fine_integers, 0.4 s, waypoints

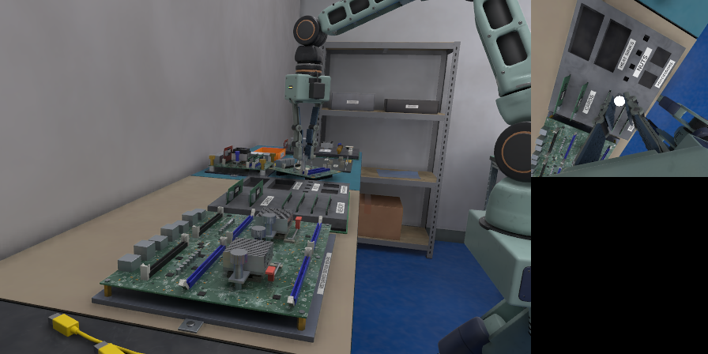R 473 -179 116, 0 1 -100, -76 -65 -1, 21. Base. Camera 354 792 252, 21 -96 -21, -97 -22 3
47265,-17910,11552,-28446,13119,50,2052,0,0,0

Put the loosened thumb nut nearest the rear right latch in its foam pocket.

46572,-28327,11552,-24583,19442,24,1289,11,-6,3
